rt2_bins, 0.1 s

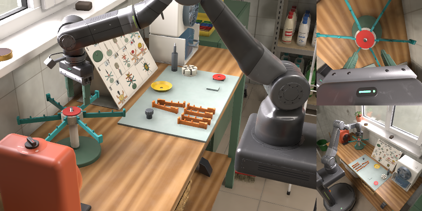R 678 177 194, 0 0 -100, 93 -36 0, 70. Base. Camera 2 1255 859, 31 -82 -49, -94 -35 1

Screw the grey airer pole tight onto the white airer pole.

0 125 107 128 128 128 125 158 128 128 128
